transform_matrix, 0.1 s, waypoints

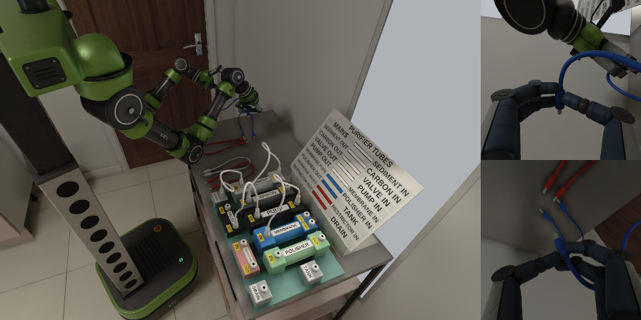R 678 -98 1019, 31 30 -90, -47 87 13, 0, tips 0 -7 126, 12 14 131, -12 -2 125. L 647 3 1154, 56 -81 17, 5 -17 -98, 4, tips 0 10 124, 12 -11 130, -12 -12 131. Base. Camera -71 -893 1757, 47 54 -70, 76 -65 1
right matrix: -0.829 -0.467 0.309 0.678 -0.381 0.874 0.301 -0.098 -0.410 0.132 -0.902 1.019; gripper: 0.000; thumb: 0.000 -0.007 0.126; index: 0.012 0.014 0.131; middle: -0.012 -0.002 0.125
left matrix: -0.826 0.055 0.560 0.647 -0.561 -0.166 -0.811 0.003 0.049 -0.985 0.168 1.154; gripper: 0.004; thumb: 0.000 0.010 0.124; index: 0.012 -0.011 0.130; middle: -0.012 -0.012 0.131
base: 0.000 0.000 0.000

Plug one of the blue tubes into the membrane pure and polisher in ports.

right matrix: -0.717 -0.533 0.449 0.671 -0.390 0.841 0.375 -0.092 -0.577 0.094 -0.811 1.073; thumb: 0.000 0.012 0.110; index: 0.012 -0.010 0.117; middle: -0.012 -0.010 0.119
left matrix: -0.758 -0.098 0.645 0.581 -0.565 -0.396 -0.724 0.008 0.326 -0.913 0.245 1.123; gripper: 0.000; thumb: 0.000 -0.010 0.110; index: 0.012 0.008 0.117; middle: -0.012 0.008 0.117
base: 0.000 0.000 0.001
